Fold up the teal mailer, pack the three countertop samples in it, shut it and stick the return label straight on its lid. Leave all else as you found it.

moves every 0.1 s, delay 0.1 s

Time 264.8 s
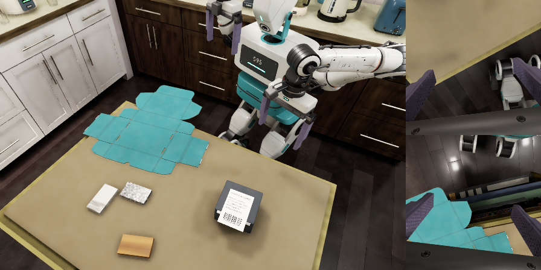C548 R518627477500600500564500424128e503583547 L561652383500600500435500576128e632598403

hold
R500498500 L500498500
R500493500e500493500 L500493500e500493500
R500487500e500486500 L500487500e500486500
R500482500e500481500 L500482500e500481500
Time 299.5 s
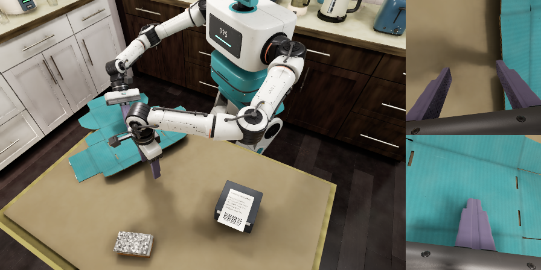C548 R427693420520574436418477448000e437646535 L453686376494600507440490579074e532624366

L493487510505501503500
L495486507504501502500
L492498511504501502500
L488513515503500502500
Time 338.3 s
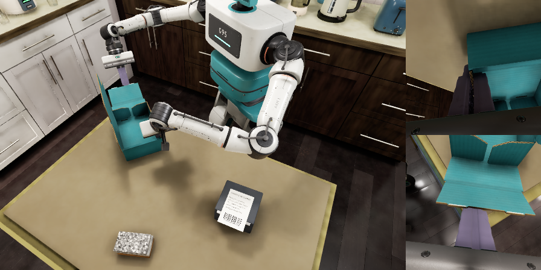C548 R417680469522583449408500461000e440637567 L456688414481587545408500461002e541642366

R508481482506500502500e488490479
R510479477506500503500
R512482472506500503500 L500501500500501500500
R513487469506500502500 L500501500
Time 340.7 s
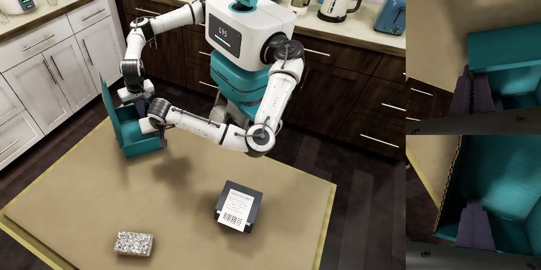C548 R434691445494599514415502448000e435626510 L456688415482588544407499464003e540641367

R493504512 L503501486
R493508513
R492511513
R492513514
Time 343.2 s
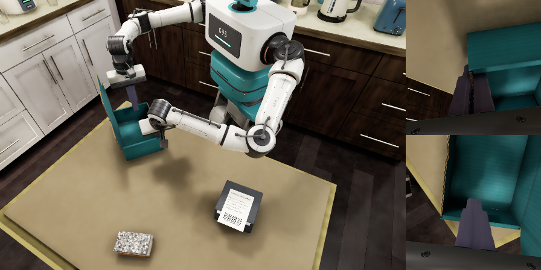C548 R431674440503600495408501460000e432621517 L456688415482588543408500461002e540641367

R498508505 L500500500500500500521
R500512500
R500514500
R500515500
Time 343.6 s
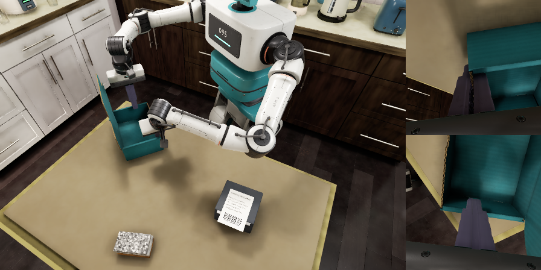C548 R430677443502600497408500460000e432622519 L456688414482588543408500461021e540641367

R500518501
R500518501
hold
hold
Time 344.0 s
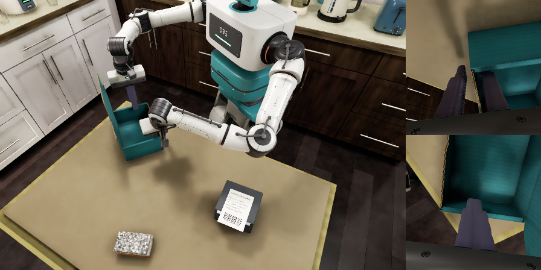C548 R430677443501600497408500460000e432622519 L456688415481588543408500461023e540641367

hold
L498501499
L497501499
R500518501
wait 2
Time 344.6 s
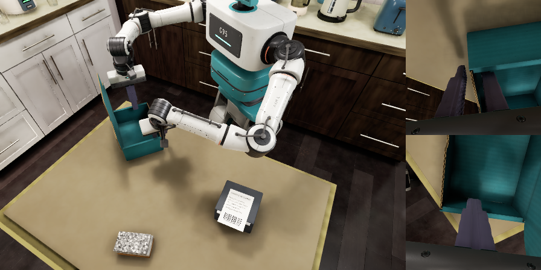C548 R430677443501600497408500460000e432622519 L456688415482588543408500461023e540641367

R500503502 L499487499
R501488504500498499500 L499472498
R501472509497487499500 L500457489498501500500
R500463515495474499500 L502450479495502500500
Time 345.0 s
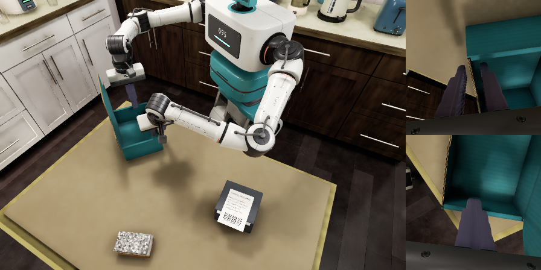C548 R430671445502600496412500453000e431620521 L456677412482589542408499462023e538637366

R497471519495465500500 L501459462490503500500
R496482520494460501534 L499475448485505500540
R497488521494459501500 L498488439481506500540
R497491522494459502500 L498496437478507500540e498477497
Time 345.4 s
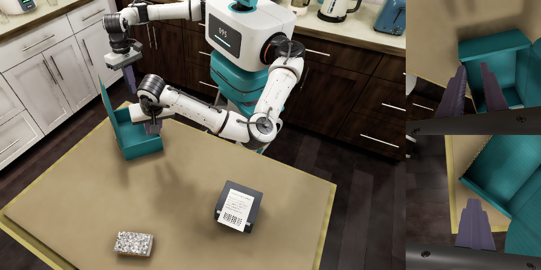C548 R429662454505599489451493413000e430617533 L456664392484596524405492469025e537625364

R496494523493459503500 L497502435476508499540
R495494525493461503500 L496504435475509498540
R496494526494465503500 L495505436474509497540
R496494525495471504500 L495505436474509496532
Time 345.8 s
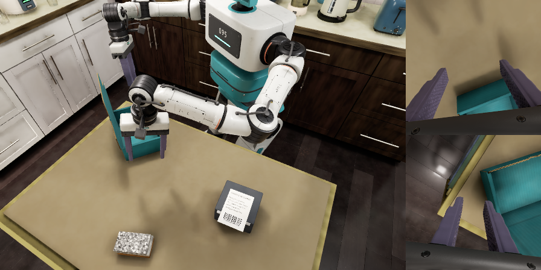C548 R427659464508598483507482402034e431618546 L454665363488599491402486486105e535618364

R497496515497483502500 L494506435475509496500
R499500505 L494507435476509495500e494495503
R500501500501499500500 L493508435477508495500e494495503
L493509437479507495500
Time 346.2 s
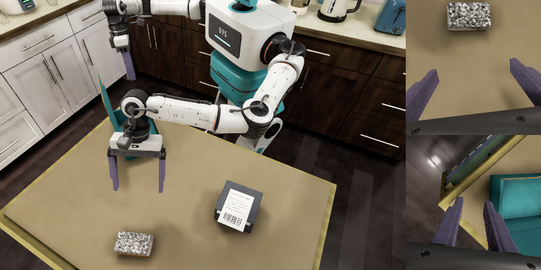C548 R426658468509598481523480405034e431619551 L452668335492591458400492503118e532615365

L493510441482505495500
L493512448486504496500
L495518465491503498500
L497521482
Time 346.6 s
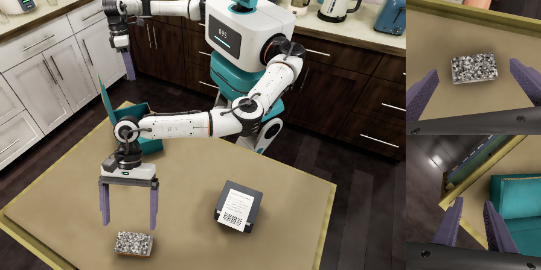C548 R426658468509598482523480405034e431619550 L450673313495581441400500510118e527618368

L498515494
hold
hold
L500501500
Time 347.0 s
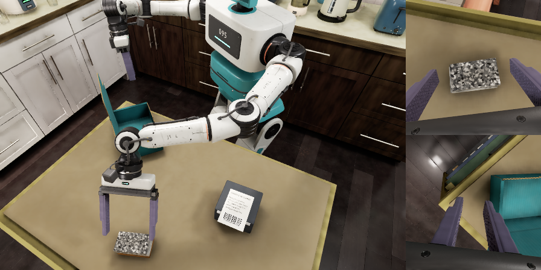C548 R426658468509598482523480405034e431619550 L449676312494580441401500510118e527620369

hold
hold
L501500500
L501500501
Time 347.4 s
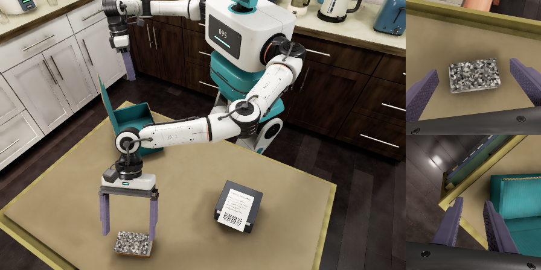C548 R426658468509598482523480405034e431619550 L450676312494580441401500510118e527620369

L501500501
hold
hold
hold
L500510496
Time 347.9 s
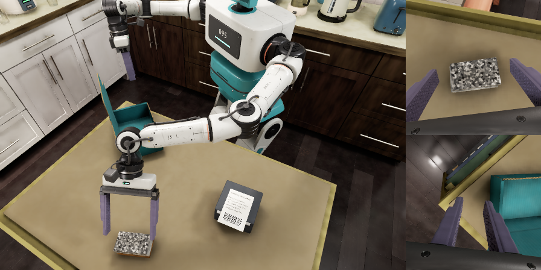C548 R426658468509598482523480405034e431619550 L450676312494580441401500510118e527620368

L500521493
L500528493500501500500
L500527494e498510504
L500525497e497507504
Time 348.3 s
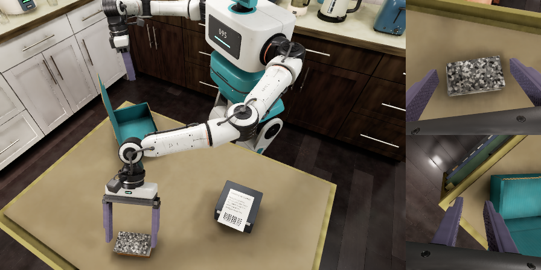C548 R426658468509598482523480405034e431618550 L450687309494580441401500511118e526625370

L500521499499500500460e497508504
L500514500500500500460
L499506500500500500460
L500502500500500500500
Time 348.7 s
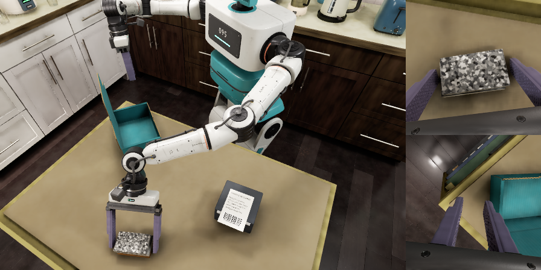C548 R426658468509598482523480405034e431618550 L450693309494580440401500511103e525627371

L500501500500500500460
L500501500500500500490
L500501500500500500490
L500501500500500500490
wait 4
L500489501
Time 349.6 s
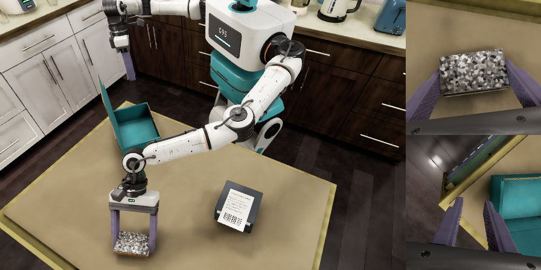C548 R426658468509598482523480405034e431618550 L450693309494580440401500511095e525627371

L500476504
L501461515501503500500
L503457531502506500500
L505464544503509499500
